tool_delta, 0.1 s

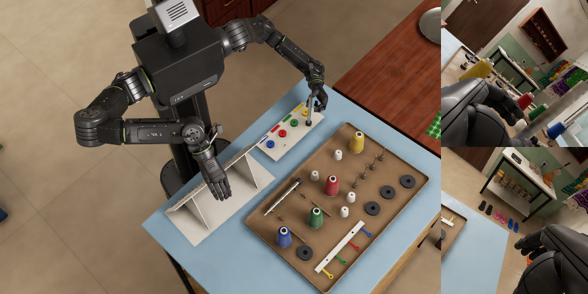R -144 1336 713, 0 100 0, 50 0 -87, 81, tips 13 -10 103, 18 89 104, 3 90 105, -11 90 102, -24 88 86. L 197 1646 1202, -60 0 -80, -80 0 60, 23, tips 12 -21 105, 20 -57 105, 5 -57 105, -9 -33 55, -18 -33 50. Base. Camera 1763, -9 84 53, 99 11 0

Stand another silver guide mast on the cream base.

R500500500500500500500 L540500490500500500501t501500499i500500500m500500500r500500500l501500499 B500500500
